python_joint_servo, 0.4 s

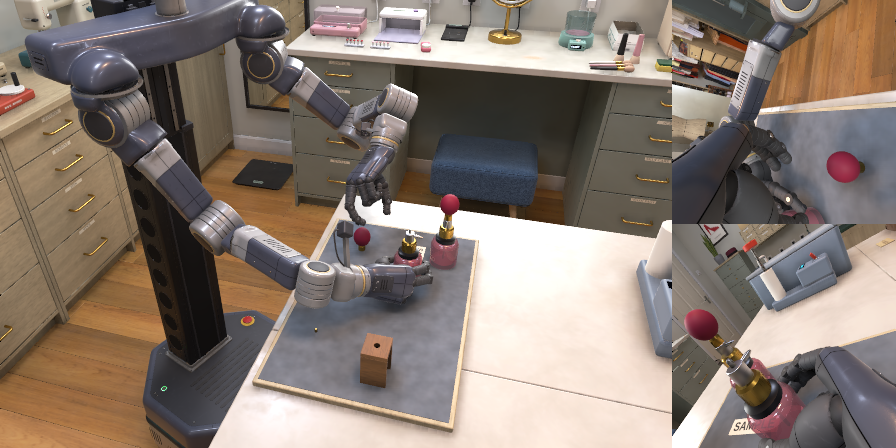R joints -22 39 34 57 50 -72 -7, 606 43 54, -21 90 -38, 97 23 0, 52, tips 16 12 125, 24 80 125, 6 79 125, -10 43 56, -22 42 50. L joints 34 53 -52 93 78 -88 -78, 500 71 122, 42 -15 -90, 35 94 0, 53, tips 15 -13 124, 24 -80 125, 6 -81 125, -10 -40 66, -21 -39 60. Torso joints 578. Base. Camera 1031 -755 767, -50 66 -56, 80 60 -1
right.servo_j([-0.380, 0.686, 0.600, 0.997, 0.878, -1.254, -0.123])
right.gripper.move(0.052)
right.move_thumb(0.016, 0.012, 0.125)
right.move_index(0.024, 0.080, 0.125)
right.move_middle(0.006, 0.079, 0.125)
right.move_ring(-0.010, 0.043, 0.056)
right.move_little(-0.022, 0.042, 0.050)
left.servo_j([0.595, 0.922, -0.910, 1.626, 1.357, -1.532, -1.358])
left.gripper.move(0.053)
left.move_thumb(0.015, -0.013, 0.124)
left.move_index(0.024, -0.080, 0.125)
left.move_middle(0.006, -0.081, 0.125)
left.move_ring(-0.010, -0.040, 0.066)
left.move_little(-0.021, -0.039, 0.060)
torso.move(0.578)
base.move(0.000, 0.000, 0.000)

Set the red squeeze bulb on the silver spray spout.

right.servo_j([-0.379, 0.687, 0.600, 0.992, 0.877, -1.252, -0.126])
right.gripper.move(0.037)
right.move_thumb(0.016, 0.029, 0.123)
right.move_index(0.023, 0.071, 0.124)
right.move_middle(0.006, 0.071, 0.123)
right.move_ring(-0.010, 0.042, 0.056)
left.servo_j([0.762, 0.728, -0.986, 1.807, 1.302, -1.488, -1.533])
left.move_middle(0.006, -0.081, 0.126)
left.move_little(-0.021, -0.040, 0.059)
